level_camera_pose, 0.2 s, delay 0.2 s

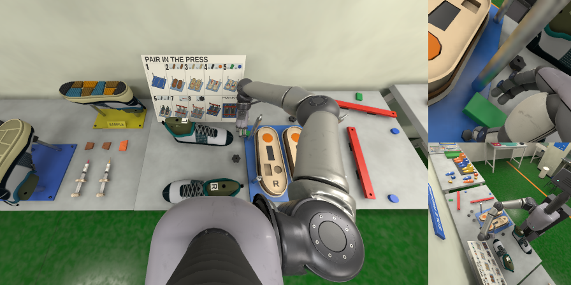R 147 608 333, 22 97 -7, -31 0 -95, 41, tips 13 13 104, 20 66 105, 5 66 105, -9 34 55. Base. Head 0 66. Camera 1442, 0 91 41, 100 0 0
R537652333522597493469500405041t500500500i500500500m500500500r500500500 B500500500 E500500

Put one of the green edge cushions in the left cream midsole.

R537654333522597493469500405039t500503500i500498500m500498500
